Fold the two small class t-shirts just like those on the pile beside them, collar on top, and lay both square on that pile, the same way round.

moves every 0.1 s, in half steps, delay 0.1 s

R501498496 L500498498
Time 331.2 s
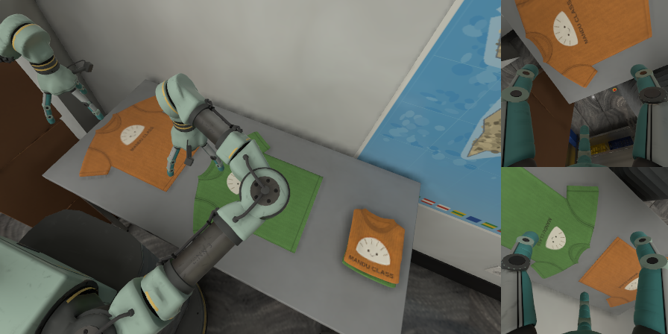C558 R465658355500600500407500537142t500418647i571541647m429541647e510613304 L368652397500600500593500463142t500582647i571459647m429459647e307607365

R524494484500508500500
R560490467500522500500
R594484450500534500500
R612484439500540500500
R615482435500540500500
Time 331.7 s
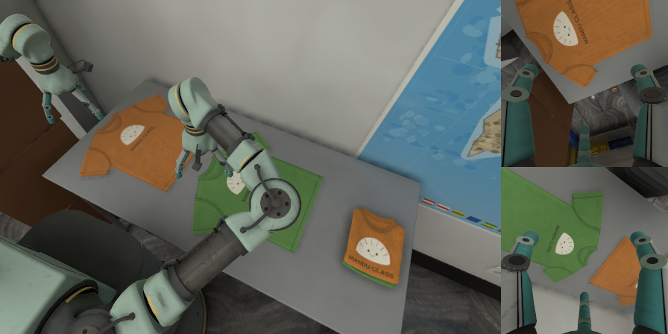C558 R475656351500600500412500548142t500418647i571541647m429541647e515613298 L368653397500600500593500463142t500582647i571459647m429459647e307607365

R615484437500540500500 L501496496
R612482439500540500500
R612484439500540500500
R612482439500540500500
R612482439500542500500
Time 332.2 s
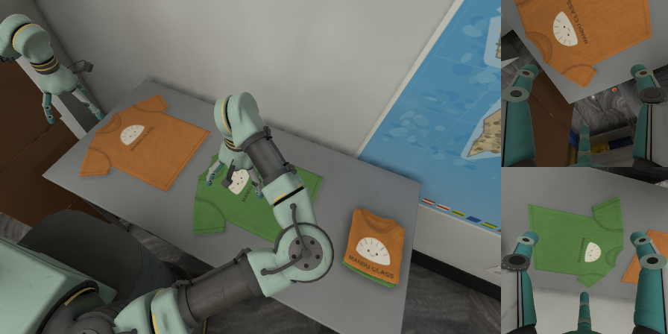C558 R499653338500600500430500572142t500418647i571541647m429541647e526613278 L368652397500600500593500463142t500582647i571459647m429459647e307607365

R614482439500542498500
R612482439500542498500
R612482439500540498500
R610482439500540500500
R612482441500540500500
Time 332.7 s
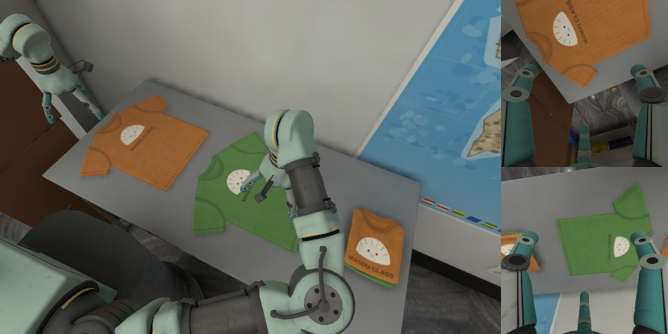C558 R524650325500600501455499589142t500418647i571541647m429541647e531613260 L368652397500600500593500463142t500582647i571459647m429459647e307607365

R612482441500540500500
R587486452498532500500
R551492469
R517496487498508498500
hold
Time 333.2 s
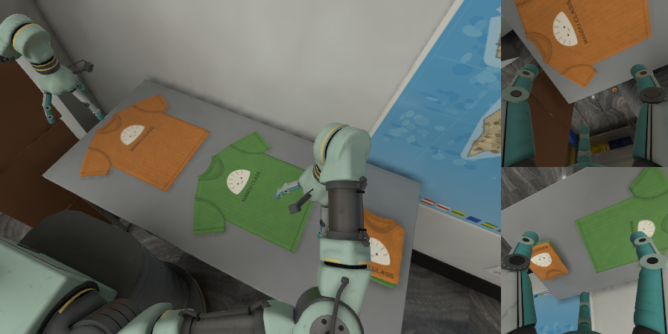C558 R543648316499600500476500597142t500418647i571541647m429541647e532613250 L368652397500600500593500463142t500582647i571459647m429459647e307607365

R496496499500500498500
hold
B500497500
B500489499
B500477497
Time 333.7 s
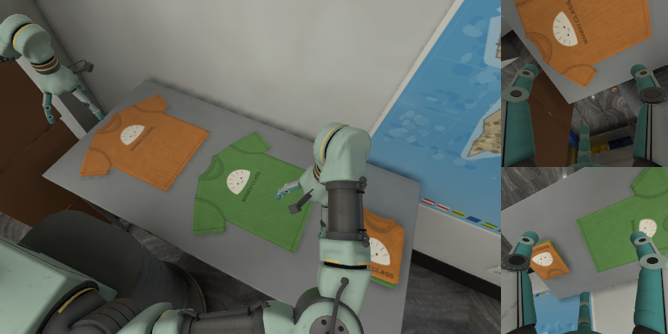C558 R543647316500600500477500597142t500418647i571541647m429541647e533613250 L368652397500600500593500463142t500582647i571459647m429459647e307607365

B500464495
B500453494
B500444493
B499438492
B499434491
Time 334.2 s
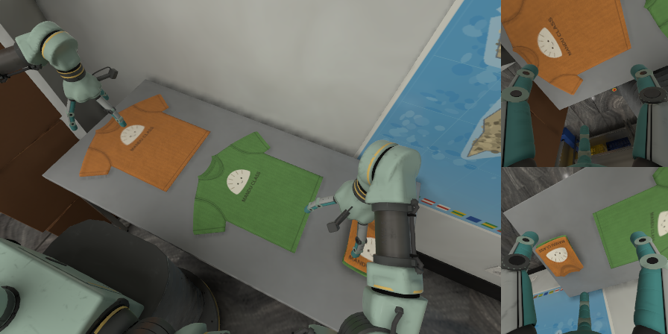C558 R564648305500600500479500598142t500418647i571541647m429541647e550613241 L391652389500600500592500461142t500582647i571459647m429459647e326607359

B499432491
B500433491
B499435491
B500440492
B500447493
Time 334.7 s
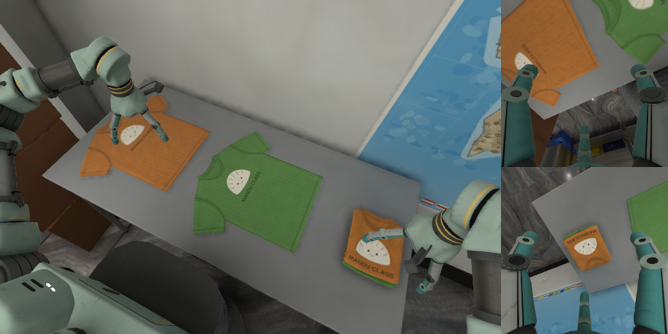C558 R596648286500600500482500598142t500418647i571541647m429541647e580613223 L426652377500600500591500459142t500582647i571459647m429459647e359607348

B500457495
B499468496
B500480497
hold
hold
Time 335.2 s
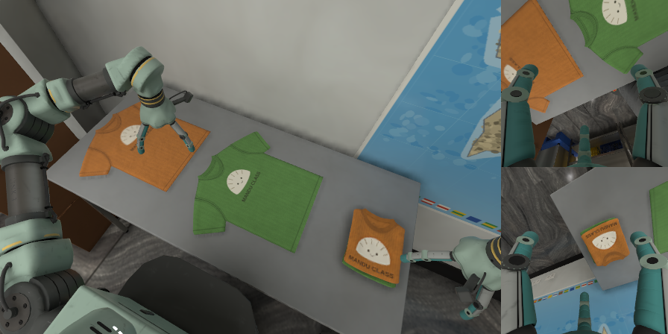C558 R613648276500600500483500599142t500418647i571541647m429541647e597613212 L444652369500600500590500457142t500582647i571459647m429459647e379608341

hold
hold
hold
hold
hold
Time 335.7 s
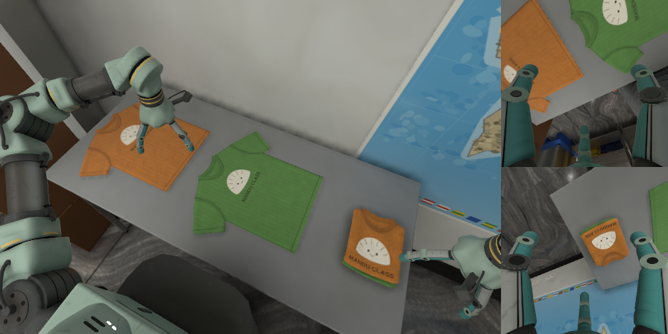C558 R612647277500600500483500599142t500418647i571541647m429541647e598613212 L443652370500600500590500457142t500582647i571459647m429459647e380607341

hold
hold
R476504516500492500500t500505500i496498500m504498500 L502512498500492500500t500495500i495503500m505503500
R457510530500484500500t500512500i490494500m510494500 L509526496500482500500t500488500i489506500m511506500
R440518543500478500500i490494500m510494500 L515538495500476500500t500488500i490506500m510506500
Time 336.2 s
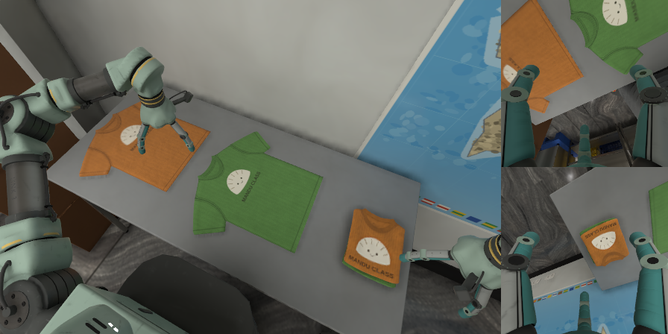C558 R611648278500600500481500598142t500421647i568539647m432539647e598613212 L444653370500600500591500459141t500579647i568461647m432461647e380608341

R438520547500476500500t500509499i491495499m509495499 L517540497500474500500t500490500i491505500m509505500
R438520545500476500500t500506500i491495500m509495500 L515540497500474500500t500494500i491506500m509506500
R438522545500476500500t500505500i490494500m510494500 L515540495500474500500t500495500i490506500m510506500
R438524543500476500500t500506500i490494500m510494500 L513540495500474498500t500495500i490505500m510505500
R438524545500476500500t500507500i490494500m510494500 L515542495500474498500t500494500i490505500m510505500
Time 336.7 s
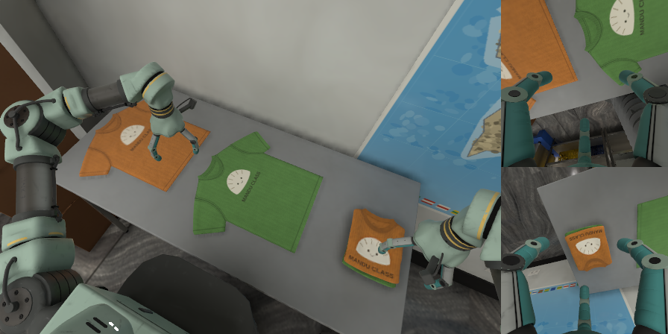C558 R598653288500600500464500593108t500435647i552530647m448530647e598615219 L447662369499600500597500477107t500565647i552470647m448470647e382613344

R440526543502476500500t500508500i490494500m510494500 L515542497500474498500t500493500i490506500m510506500
R440526543502476500500t500508500i490494500m510494500 L513542495500474500500t500492500i490506500m510506500
R440530543500476500500t500508500i490494500m510494500 L513542496500474500500t500491500i490506500m510506500
R440530543500476500500t500508500i490494500m510494500 L513540495500474500500t500491500i490506500m510506500
R441532541500476500500t500509500i490494500m510494500 L511540496500474500500t500491500i490506500m510506500
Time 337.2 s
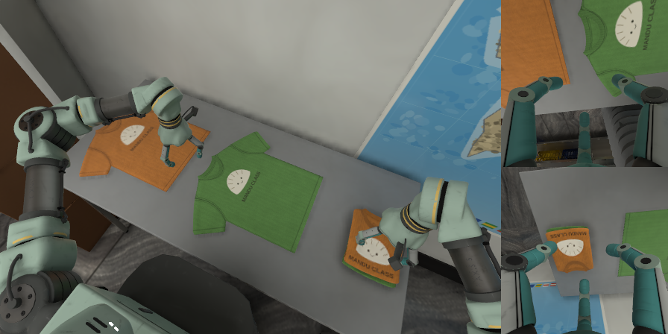C558 R586659297500600500448500586078t500447647i538522647m462522647e597617229 L451672369500600500600500496077t500553647i538478647m462478647e384620346

R443534542500476500500t500511500i495497500m505497500 L511542496500474500500t500490500i495503500m505503500
R443536542500476500500t500512500i496498500m504498500 L509542496500474500500t500488500i496502500m504502500
R445538540500476500500t500512500 L511542496500474500500t500488500
R445540538502476500500t500505499i491495498m509495498 L509542498500474500500t500495498i491505497m509505497
R447542538502476500500t500503500i499500500m501500500 L511542498502474500500t500497500i499501500m501501500
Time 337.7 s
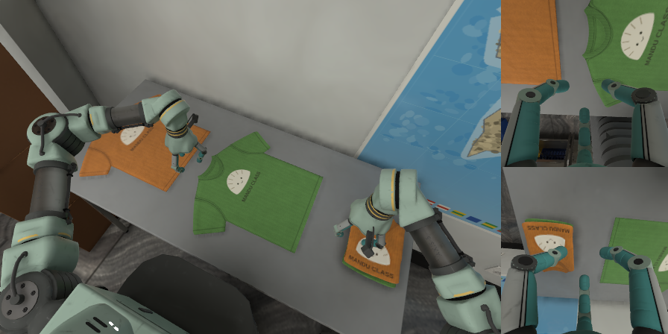C558 R574667306500600499434501575054t500464647i530517647m470517647e595621240 L453681368500600499599500516054t500536647i530483647m470483647e386626347

R450546537502476500500t500502500 L509542496500474500500t500498500
R450548535500476500500 L509542496500474500500
R452550533500476500500i502501500m498501500 L507542495500474498500i502499500m498499500
R455554532500476500500 L507544497500474498500
R457558530500476500500 L505544497502474500500
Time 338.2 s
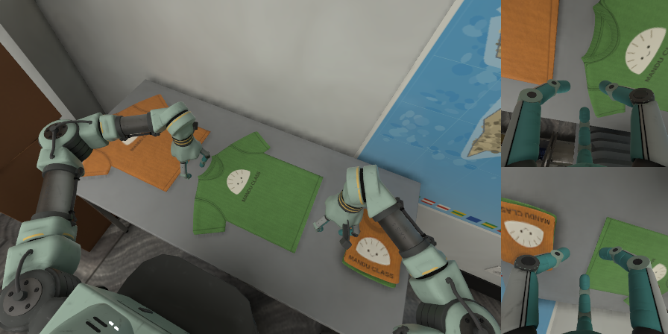C558 R563678314500600500422500562052t500466647i529517647m471517647e592626250 L455690368500600499594500534051t500534647i529483647m471483647e388633348

R460560529500476500500 L505542497502474500500
R464562525500476500500 L505542497500474500500
R469566522500476500500 L505542497500474500500
R472568519502480500500 L505544497500478500500
R476572518502484500500 L503544496500482500500
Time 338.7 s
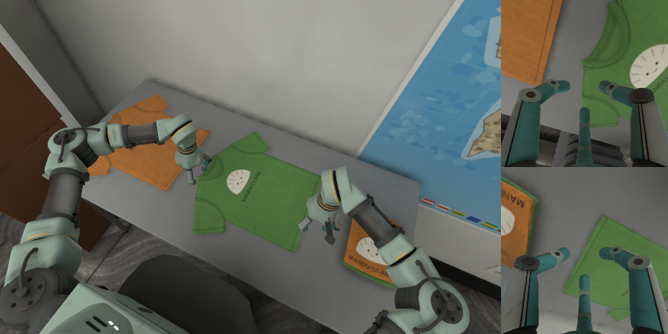C558 R555692320500600499412501548052t500466647i529517647m471517647e588634258 L457700368500600500586500552051t500534647i529483646m471483646e389640348

R479572514502490500500 L503542496
R485574511 L502542498
R489574506 L502542498
R493572503 L500542498
R496550499 L500528498
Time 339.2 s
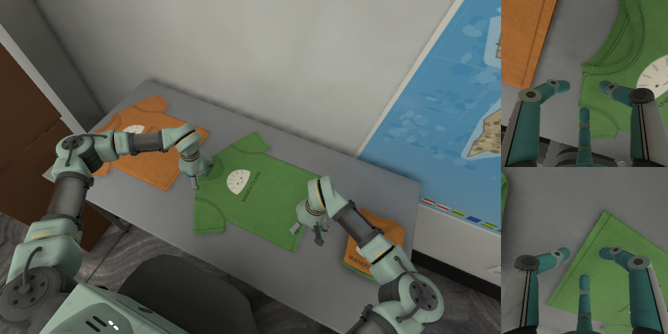C558 R552708323500600500409500542052t500466647i529517647m471517647e586643261 L457710368500600500582500557051t500534647i529483646m471483646e390646347

R498524498500500500500 L498514498
hold
R498498498
hold
hold
hold
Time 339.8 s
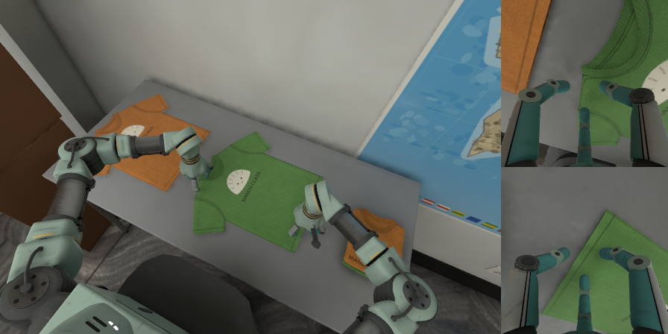C558 R551713323500600500409500542052t500466647i529517647m471517647e585648262 L457713368500600500582500557051t500534647i529483646m471483646e390648347

R500496498 L501496496
R501496496 L501494496
hold
hold
R498496498
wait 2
R498504500 L503504496
R498512500 L507512493502498500500
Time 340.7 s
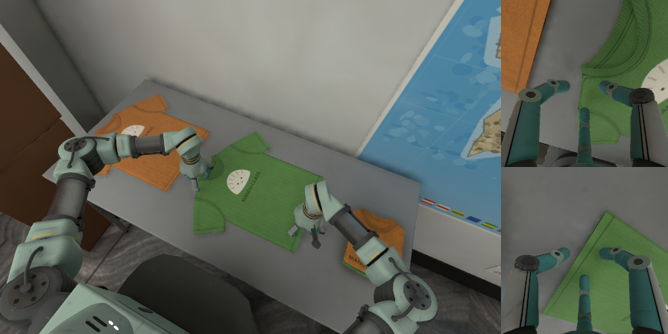C558 R551712323500600500409500542052t500466647i529517647m471517647e585647261 L457713367500600500582500557051t500534647i529483646m471483646e390648347

R498520502 L512520492
R498520502 L514520493
R498514502 L509512494
hold
L500500498
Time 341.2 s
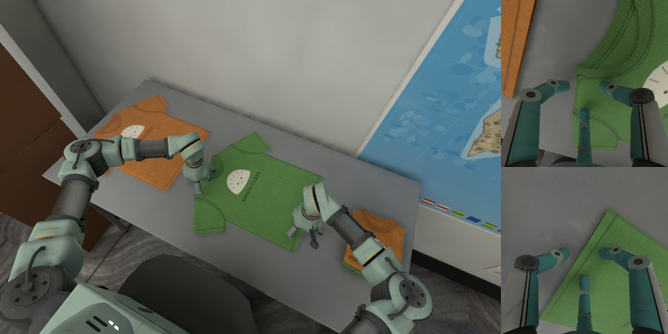C558 R551716324500600500409500542052t500466647i529517647m471517647e584650262 L460716366500600500582500558051t500534647i529483646m471483646e392650347

hold
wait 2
R498500498 L500500498
R498502498
R498504498 L498502498
R500504498
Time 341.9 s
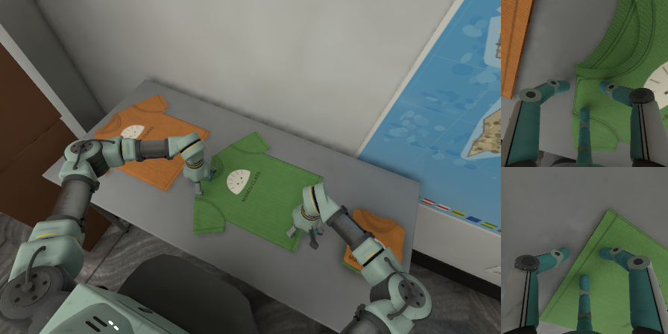C558 R551717324500600500409500542052t500466647i529517647m471517647e584650262 L460717366500600500582500558051t500534647i529483646m471483646e392651347

R500504498 L498500498
hold
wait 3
R498500498 L500500498
R498502498 L500502498
R498504498 L500504498
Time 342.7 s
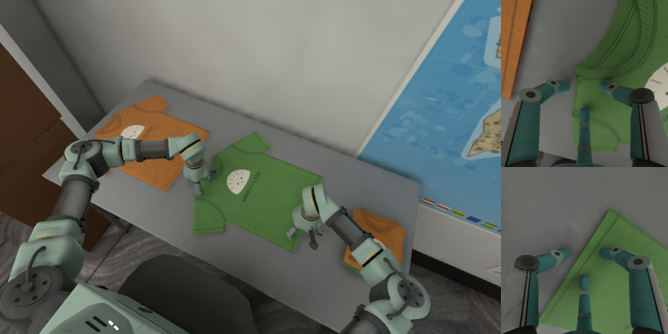C558 R551718324500600500409500542052t500466647i529517647m471517647e584651262 L460717366500600500582500558051t500534647i529483646m471483646e392651347

R500506498 L498506498
hold
hold
hold
L500502500
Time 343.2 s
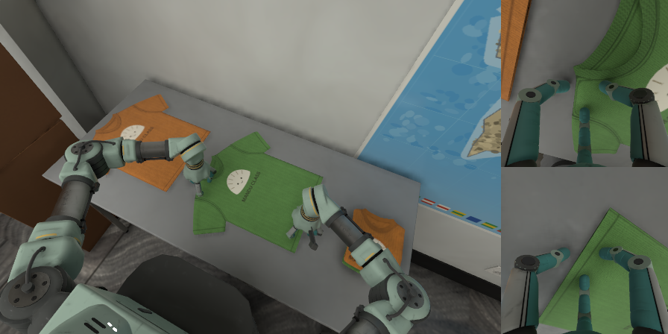C558 R551718324500600500409500542052t500466647i529517646m471517646e584651262 L460718366500600500582500558051t500534647i529483646m471483646e392652347

Ri500500501
Rm500500501 L498504500
Lm500500501
L498502498t500501500
R500504498
Lm499500501
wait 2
Rt500505500i495498500m505498500 Lt500496500i496502500m504502500
R498504498 L500504498
Rt500505500 Lt500495500i496502500
R496504497t500505500i496498500m504497500 L502502498t500495500i496502500m504502500
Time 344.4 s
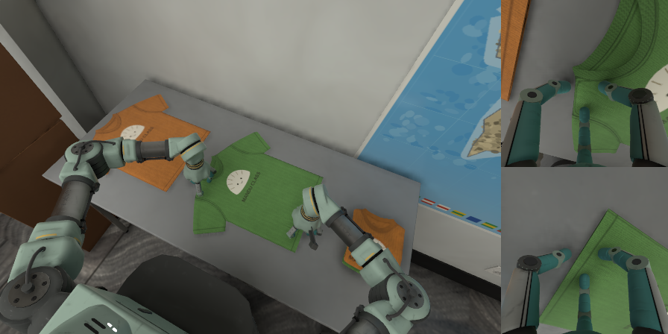C558 R551718324500600500409500542045t500470647i527516646m473515646e584651262 L460718366500600500582500558046t500531646i527484646m473484646e392652347

Rt500505500i496498500m504498500 Li496502500
R496502499t500505500i496498500m504498500 L503502496t500496500i496502500m503502500
Rt500505500i496498500m504498500 L501504496t500496500i496502500m503502500
R496502499t500505500i497498500 Lt500496500i496502500
Rt500505500i497498500m503498500 L501504496t500496500i496503500m503502501
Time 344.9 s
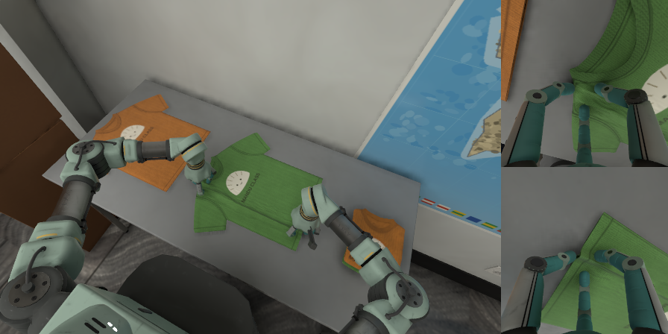C558 R550718324500600500409500542033t500477647i522513646m478512646e583651262 L461718366500600500582499558035t500525646i522487646m477486646e393652347

R496504499t500505500i497498501m503498501 L501502496t500496500i496503500
Rt500505500i497498501m503498501 L501504496t500496500i496503500m503502501
R498504500t500505500i497498500m504498500 L501504496t500496500i496502500m503502500
R498504500t500505500i496498500m504498500 L503504496t500496500i496502500m503503500
Rt500505500i496498500m504498500 Lt500496500i496502500m503502500
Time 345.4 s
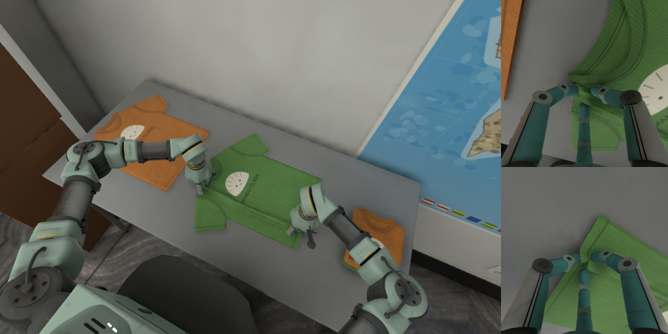C558 R549718325500600500409500542021t500485647i517510646m483509646e583651263 L461718366500600500582499558024t500520646i516491647m481489646e393652347

R496504497t500505500m504498501 Lt500496501i496503500m503502501
R496504497t500505500i497498501m504498501 L501502496t500496501i495503500m503502501
Rt500505500i497498501m504498501 L501504496t500496501i495503500m503502501
R496506499t500506500i496498500m504498500 L501504494t500495500i495503500m504502500
R496506499t500506499i495498500m505498500 L501504496t500494500i494503499m504503500
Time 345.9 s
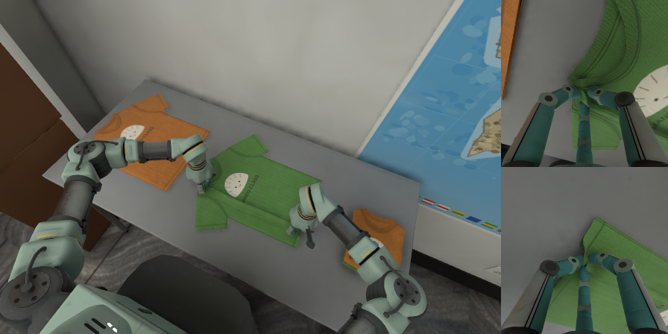C558 R549718325500600500409500542009t500491647i513507647m488506647e583651263 L462718366500600501582499558012t500514647i511494647m486492647e394652347

R496504499t500507499i495497500m505497500 L503504495t500494500i494503499m504503500
Rt500504498i498499499m502499499 Lt500499500i493504499m504503500
Rt500514493i487493492m513492492 Lt500500499i497502499m505503500
Rt500523486i476486483m524486483 Lm506504499
Rt500528481i470482476m530482475 Lt500497498i495504497m502502498
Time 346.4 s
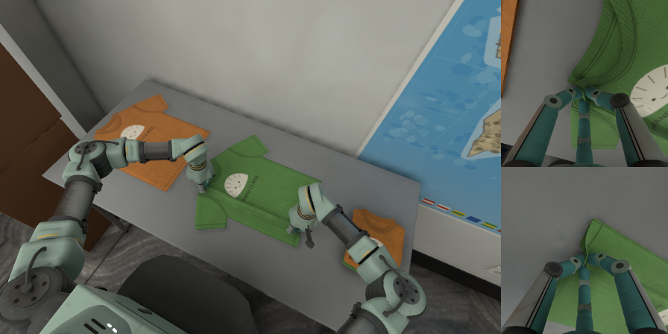C558 R548718325500600500409500542005t500493648i511507647m490506647e582651264 L462718365500600501582499558006t500511648i508495649m489493648e395652347

Rt500527482m530482476 L498504498t500488494i484510490m512507492
Ri471482477 Lt500479489i474515481m522513484
Lt500474484i468519473m529517477
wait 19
R500500498 L498498498
R500484502 L500482500
R501466504 L501464504
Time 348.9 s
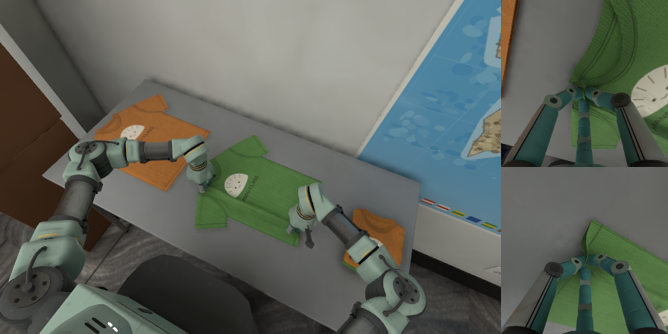C558 R548718325500600500409500542003t500495648i509507647m491507646e582651264 L463718365500600501582499558003t500510647i507495648m492495646e395652347

R502448509 L503448507
R504440509 L504440509
R506438509 L504438509
R506440511 L506440511
R507440514 L507442514
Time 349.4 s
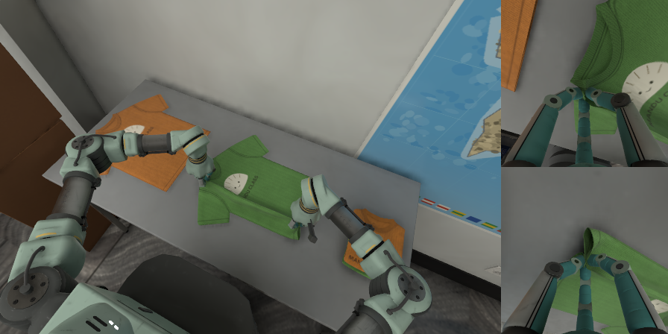C558 R549709327500600500409500542003t500495648i509507647m491507646e583646265 L463709367500600500582500558003t500510647i507495648m492495646e395646348

R507442516 L509442516
R509442516 L509442516
R509442516 L509442518
R509444518 L509442518
R510444520 L510444520498500500500
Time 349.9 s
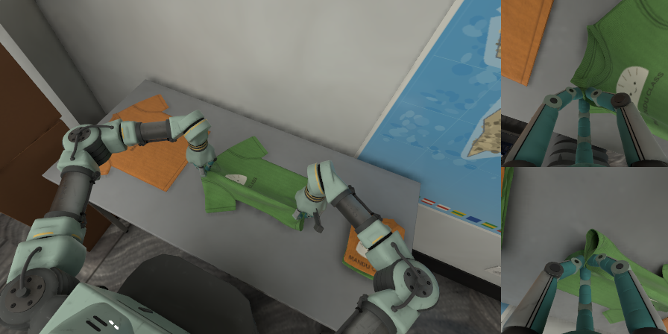C558 R551697331500600500409500542003t500495648i509507647m491507646e582638267 L465697371500600500582500558003t500510647i507495648m492495646e398638350

R510446522 L510446520
R510446522 L510446522
R512446523 L511446525
R512446523 L511446525
R513448525 L513448527
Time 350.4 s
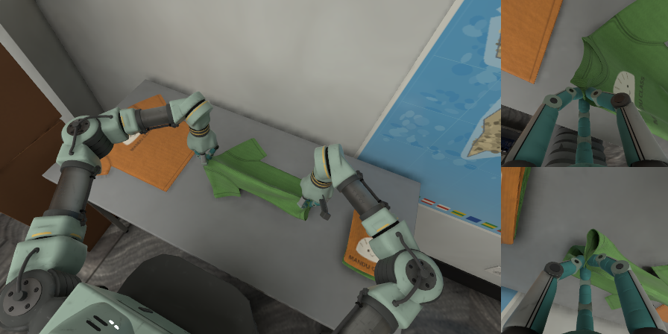C558 R553686336500600500409500542003t500495648i509507647m491507646e580630270 L467686376500600499582500558003t500510647i507495648m492495646e401631350

R513448527 L513448527
R514450529 L514450529
R513452527 L513452527
R511466518 L509466518
hold
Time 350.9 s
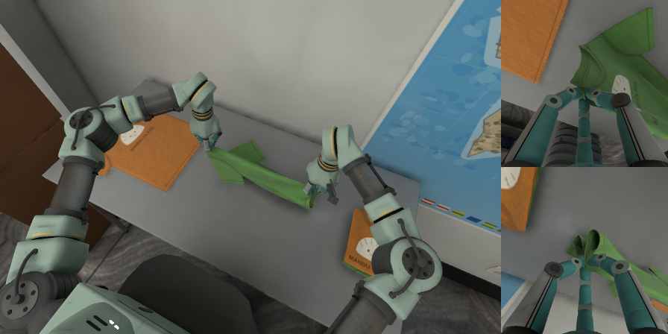C558 R556676342500600500409500542003t500495648i509507647m491507646e576623274 L470676382500600499582500558003t500510647i507495648m492495646e408623350

hold
hold
hold
hold
hold
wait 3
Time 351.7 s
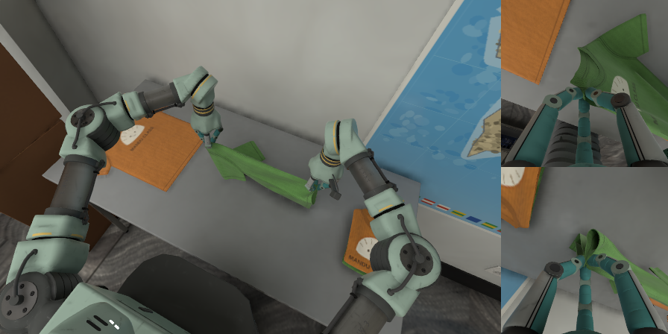C558 R557674343500600500409500542003t500495648i509507647m491507647e575621275 L471674383500600499582500558003t500510647i507495648m492495646e409622350

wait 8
R491504482502500498500 L491504484502500498500
R486512469507500497500 L484512470507500497500
R480520455509500498500 L478518459509500498500
R479522453509500498500 L477520454509500496500
R481524453507500497500 L478524455507500497500
R482526456507500497500 L478526457507500495500
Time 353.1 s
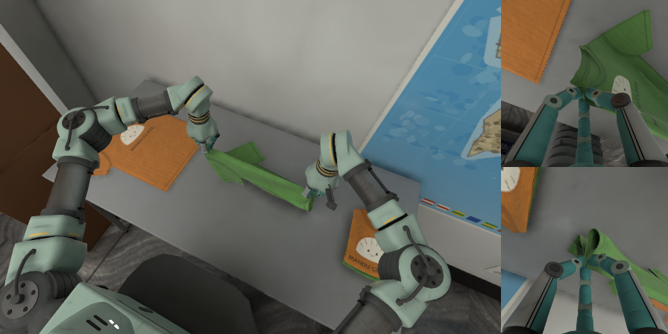C558 R554677338502600504409500542003t500495648i509507647m491507647e580624270 L468677378501600504582497557003t500510647i507495648m492495646e402624350

R482528458507502497500 L480530459507500497500
R482530460507500497500e513522484 L479528461507500495500e464536497
R482530460507500495500e517532479 L480530459507500497500
R482532460507500495500e517534477 L479530461507500495500
R484532460509500498500e517534477 L479534461507500497500
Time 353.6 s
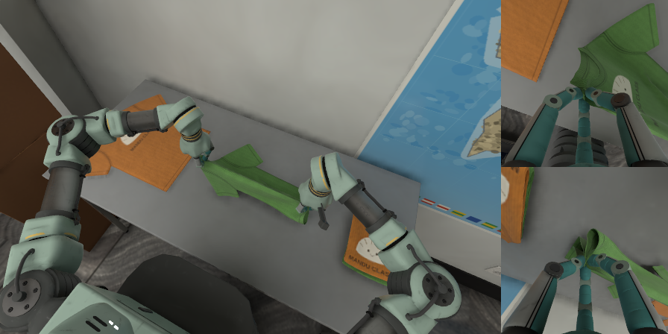C558 R551683329504600509409500542003t500495648i509507647m491507647e584629264 L464683370504600509582491557003t500510647i507495648m492495646e393631349

R483534462509500498500 L481536462507500497500
R485534462507500497500 L483534464507500497500
R485534464507500495500 L483534464507500495500
R485534464507500497500 L482534466509500496500
R483536464507500497500 L483536464509502496500
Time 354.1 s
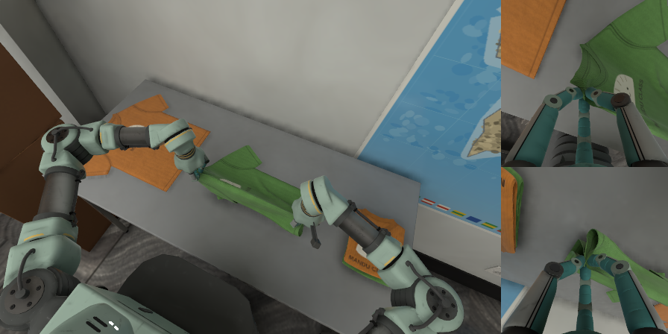C558 R547691322507599515409500542003t500495648i509507647m491507647e588636259 L460691363507599514581486557003t500510647i507495648m492495646e386637347

R485536464509500498500 L482536466509500498500
R486536467507500495500 L484534466507500497500
R491524476507500497500 L488524477
hold
hold
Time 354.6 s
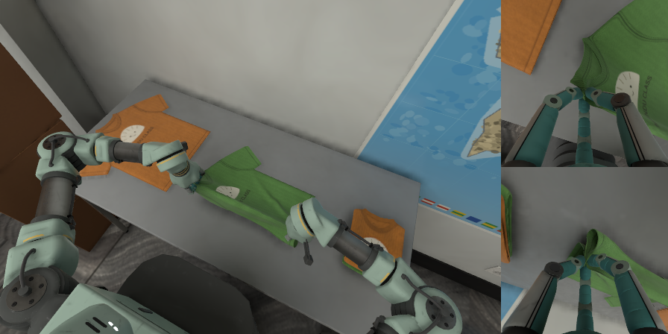C558 R544699315509598520409500542003t500495648i509507647m491507647e590642255 L457698356509598520581481555003t500510647i507495648m492495646e381642345

R498498498
L500498498
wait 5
R500498498
R500500498e497500504 L498498498e502500500
Re498496502 Le500496498
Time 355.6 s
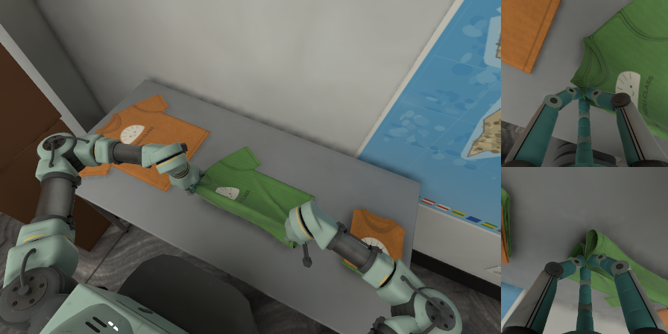C558 R544699315509597521409500542003t500495648i509507647m491507647e590642254 L457699356509598520581481556003t500510647i507495648m492495646e381643345

Re498492502 Le500492498
Re496488501 L500498498e500486498
Re496488501 Le503486496
Re496486501 Le503484496
Re494484501 Le501482496
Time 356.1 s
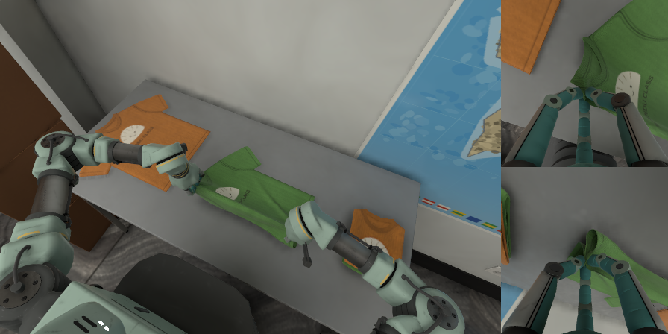C558 R544699315509597520409500542003t500495648i509507647m491507646e589640254 L457699356509598520581481556003t500510647i507495648m492495646e381641345

Re494486501 Le501484496
R500498498e494486501 L498496500e501484496
R500496498e496490501 Le501488496
hold
hold
